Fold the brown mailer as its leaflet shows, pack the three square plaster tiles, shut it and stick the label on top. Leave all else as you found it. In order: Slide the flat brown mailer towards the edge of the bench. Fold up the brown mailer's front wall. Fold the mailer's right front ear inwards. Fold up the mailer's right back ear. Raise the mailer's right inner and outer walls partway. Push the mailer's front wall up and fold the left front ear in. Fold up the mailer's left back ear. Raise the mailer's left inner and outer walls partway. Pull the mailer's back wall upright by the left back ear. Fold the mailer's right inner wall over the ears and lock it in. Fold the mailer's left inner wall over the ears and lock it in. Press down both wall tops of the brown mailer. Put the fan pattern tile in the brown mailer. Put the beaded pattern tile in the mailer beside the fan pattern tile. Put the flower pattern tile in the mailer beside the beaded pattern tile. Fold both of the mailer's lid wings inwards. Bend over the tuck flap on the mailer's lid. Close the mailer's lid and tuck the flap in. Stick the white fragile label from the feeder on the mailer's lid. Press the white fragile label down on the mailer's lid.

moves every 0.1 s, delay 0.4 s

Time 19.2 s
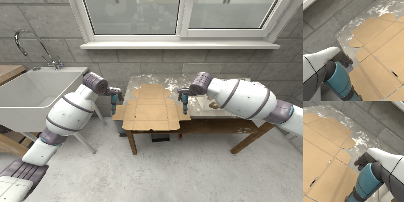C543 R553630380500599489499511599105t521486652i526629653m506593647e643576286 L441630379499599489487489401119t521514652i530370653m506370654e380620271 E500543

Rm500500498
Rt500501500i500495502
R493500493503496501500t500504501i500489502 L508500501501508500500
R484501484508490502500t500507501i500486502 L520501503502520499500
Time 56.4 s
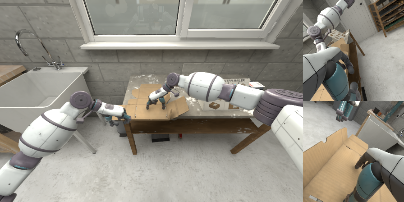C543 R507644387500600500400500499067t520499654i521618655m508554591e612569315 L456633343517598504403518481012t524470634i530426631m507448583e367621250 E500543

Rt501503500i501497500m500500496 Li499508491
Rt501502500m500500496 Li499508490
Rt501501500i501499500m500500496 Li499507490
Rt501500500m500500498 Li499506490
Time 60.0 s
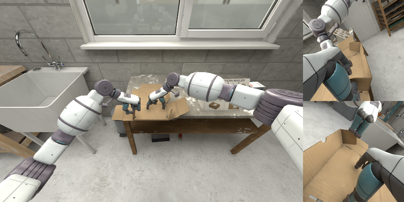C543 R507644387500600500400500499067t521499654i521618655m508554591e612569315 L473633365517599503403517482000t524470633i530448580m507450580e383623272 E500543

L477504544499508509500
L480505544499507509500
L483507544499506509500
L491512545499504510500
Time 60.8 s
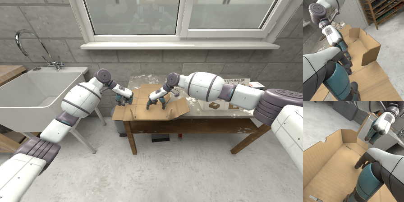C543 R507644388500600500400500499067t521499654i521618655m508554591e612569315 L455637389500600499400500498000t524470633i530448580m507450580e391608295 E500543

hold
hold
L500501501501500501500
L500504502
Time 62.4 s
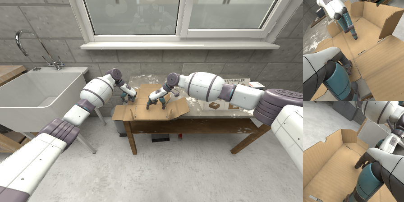C543 R507644388500600500400500499067t521499654i521618655m508554591e612569315 L455650407486599500401486499000t525470633i530448580m507450580e404603306 E500543

L509498501
L509494501
L509490502
L510487501
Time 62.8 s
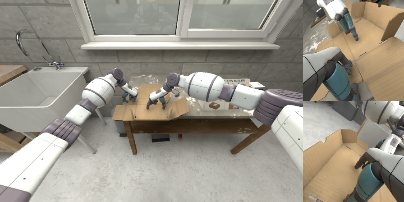C543 R507644388500600500400500499068t521498654i521617655m508554591e613569315 L458650407485599500401485499004t524474635i530448580m507450580e406603307 E500543

L512486501
L514486501
L516487501
L518489501
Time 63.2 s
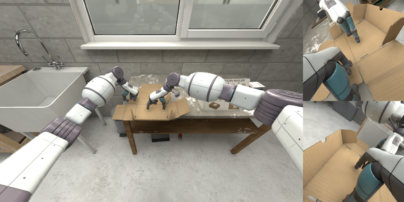C543 R507644388499600500400499499068t522497654i521617655m508554591e613569315 L459646407486599500401486498005t524474636i530448580m507450580e406602307 E500543

L519492501
L518497501
L514502501
hold
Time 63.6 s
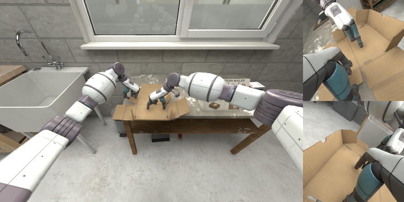C543 R507644388499600500400499499069t522496654i521617655m508554591e613570315 L463639407485599500401485498005t524475636i530448580m507450580e407600309 E500543

L505510501
L498515501
L492519501
L489522501
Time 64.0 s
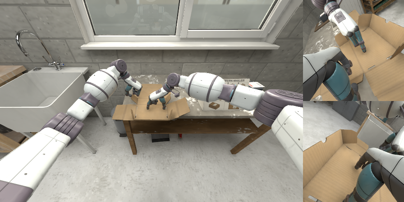C543 R507644388499600500400499499068t521497654i521617655m508554591e612570315 L466635407485599500401485498003t524472633i530448580m507450580e408599311 E500543

L490522501
L492519501
L492515501
L490509501
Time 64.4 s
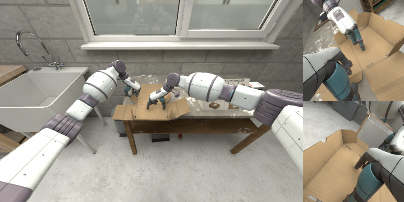C543 R507644388499600500400499499068t521497654i521617655m508554591e613570315 L463638407485599500401485498003t524472634i530448580m507450580e407600309 E500543

L488504501
L491501501
hold
hold
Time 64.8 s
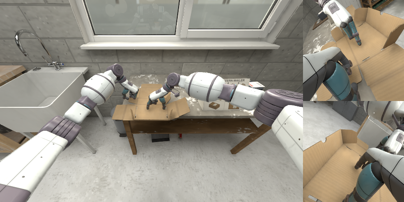C543 R507644387499600500400499499068t522497654i521617655m508554591e612569315 L458643407486599500401486499001t524470633i530448580m507450580e405601307 E500543

L500502502
hold
hold
hold
L499503502
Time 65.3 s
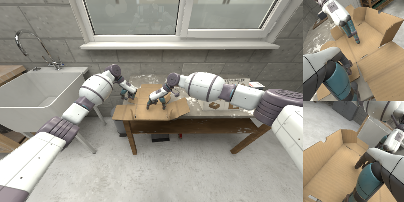C543 R507644387499600500400499499068t522497654i521617655m508554591e612569315 L456643407486599500401486499000t524470633i530448580m507450580e403601307 E500543

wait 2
L500502501
hold
L500509502500501497500
L501520504500501491500
L504523504499501487500
L509513503500501487500
L513500502500500489500
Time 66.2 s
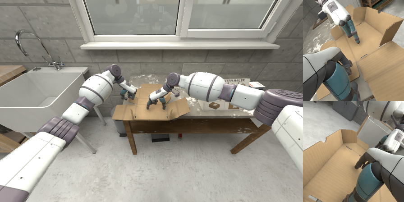C543 R507644387499600500400499499068t522497654i521617655m508554591e612569315 L456643407486599500401486499000t524470633i530448580m507450580e404602307 E500543

L511494501500500492500
L511490501500500495500
L513488502
L518487501e503496505
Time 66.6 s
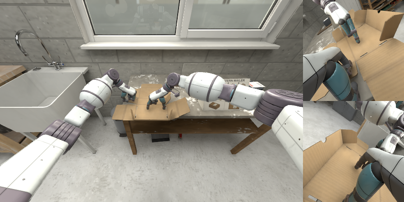C543 R507644387499600500400499499068t522497654i521617655m508554591e612569315 L459649407503600500400503501000t524470633i530448580m507450580e406606305 E500543

L520484502
L523484501
L526488501
L527494501
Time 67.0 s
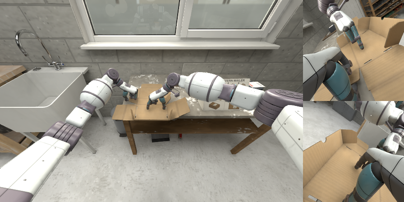C543 R507644388499600500400499499068t522497654i521617655m508554591e612569315 L464644407509600500400509500000t524470633i530448580m507450580e407606306 E500543

L527498502
L527503501
L526508501500500502500
L523513501
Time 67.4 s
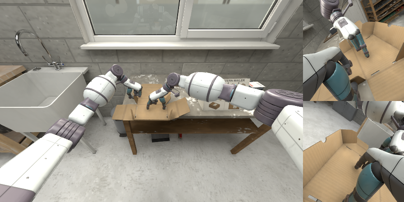C543 R507644387499600500400499499068t522497654i521617655m508554591e612569315 L474638407509600500400509500001t524470633i530448580m507450580e411605308 E500543

L520515502500500502500
L513515502500500502500
L507510501
L498501501
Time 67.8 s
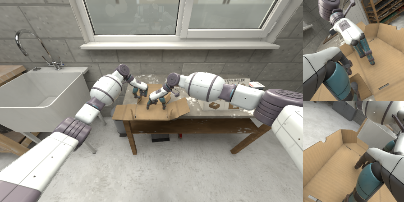C543 R507644387499600500400499499068t522497654i521617655m508554591e612569315 L485639407507600500400507500001t524470633i530448580m507450580e417605310 E500543

L488491502500500498500
L479486502
L473489502
L470495502
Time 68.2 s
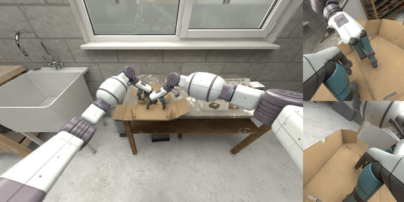C543 R507643387499600500400499499068t522497654i521617655m508554591e612569315 L490643407505600500400505500000t524470633i530448580m507450580e419606310 E500543

L469501503
L472507502
L475512502
L473508496499495499500
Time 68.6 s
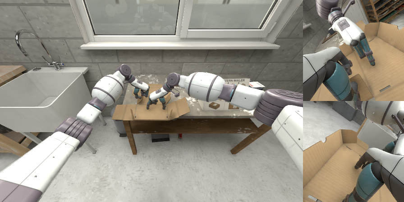C543 R507644388499600500400499499068t522497654i521617655m508554591e612569315 L481638407507600500400507500000t524470633i530448580m507450580e413605309 E500543

L464497485500487499500e460513472
L457490474500479498500
L457490468501474497500
L464497465501471497500
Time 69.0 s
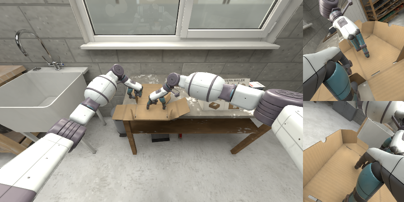C543 R507644387499600500400499499068t522497654i521617655m508554591e612569315 L470640407507600500400507500000t524470633i530448580m507450580e407606306 E500543

L473503464501469497500
L479507463501468498500
L481509462501467498500
L482509463502467498500
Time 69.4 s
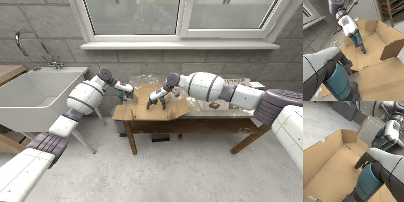C543 R507644388499600500400499499068t522497654i521617655m508554591e613570315 L454636396509600504405510469000t524470633i530448580m507450580e386615285 E500543

L482510463502468498500e485520440
L483510463502468498500
L483510464501467499500
L486507472501474499500
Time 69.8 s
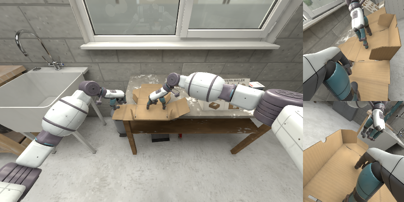C543 R507644387499600500400499499068t522497654i521617655m508554591e612569315 L444638380509599510429513430000t524470633i530448580m507450580e373622259 E500543

L492505487501487500500
L497503498500496501500
hold
hold
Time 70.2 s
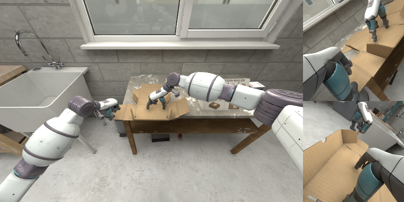C543 R507643387499600500400499499068t522497654i521617655m508554591e612569315 L437641365506599516468517407000t524470633i530448580m507450580e372631237 E500543

L501519503
L502534505
L502536510
L501526517
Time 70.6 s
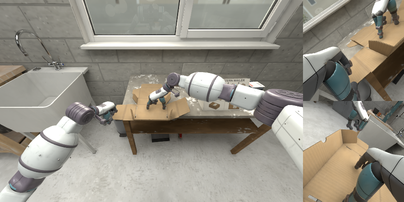C543 R507643387499600500400499499068t522497654i521617655m508554591e612569315 L436641363505598517474518405000t524470633i530448580m507450580e372631235 E500543

L500514522
L501505523
L500488516
L501475507
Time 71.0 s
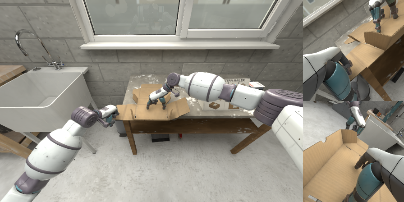C543 R507643387499600500400499499068t522497654i521617655m508554591e612569315 L436652365504599517474517405000t524470633i530448580m507450580e376634235 E500543

L503465502
L508461501
L516459502
L524459502
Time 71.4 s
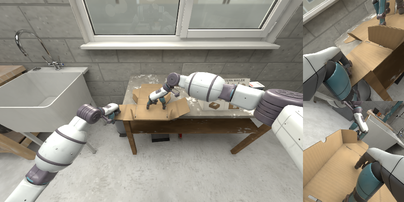C543 R507643387499600500400499499069t522497654i521617655m508554591e612569315 L436651372504599516474517405000t524470633i530448580m507450580e377634241 E500543

L532460502
L538463502m501499501
L543469502m501499502
L545475501m501499503
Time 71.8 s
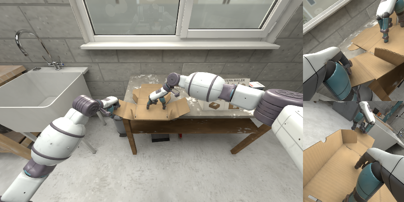C543 R507643387499600500400499499069t522497654i521617655m508554591e612569315 L441634372504598517474518405001t524470634i530448580m507450580e378631250 E500543

L545482501
L546489501m500501501
L545497502m499501499
L537502502
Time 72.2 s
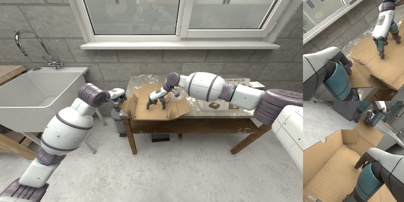C543 R507643387499600500400499499069t522497654i521617655m508554591e612569315 L457620372504598518473519405004t521473636i530448580m508449580e387631263 E500543

L503503502m500500498
L468502502m500500499
L445508502
L441516502
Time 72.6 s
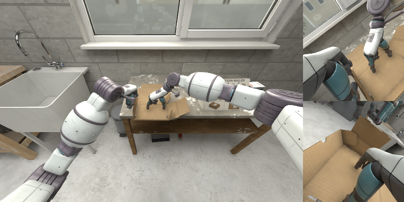C543 R507643387499600500400499499069t522497654i521617655m508554591e612569315 L475616372504598517474517405001t524470633i530448580m508450581e400633273 E500543

L445522503
L450524503
L455524502
L461521502
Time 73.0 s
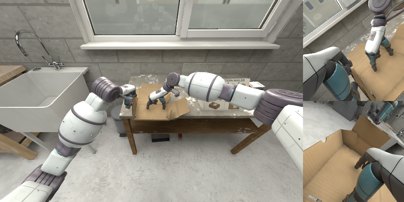C543 R507643387499600500400499499069t522497654i521617655m508554591e613569315 L463618372504598517474517405000t524470633i530448580m508450580e388631265 E500543

L476514502
hold
hold
hold
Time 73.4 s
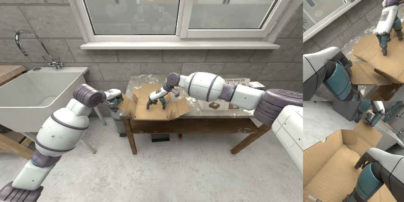C543 R507643387499600500400499499069t522497654i521617655m508554591e612569315 L443626372505599517474517405000t524470633i530448580m508450580e377630252 E500543

hold
L494482503498510501500t499496500i502500520m501496513
L490463506497520501500t499499500i498473553
L491457513497526501500t499501500i497471548
